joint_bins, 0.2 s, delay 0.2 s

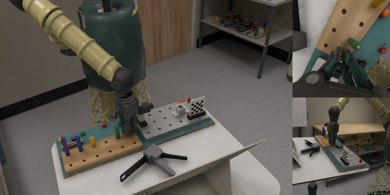R joints 138 11 39 101 -40 -55 112, 718 6 54, 0 1 -100, -88 -47 0, 11. Torso joints 566. Camera 1524 -30 785, -80 11 -59, 18 98 -6

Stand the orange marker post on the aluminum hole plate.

133 131 133 123 132 116 125 0 128
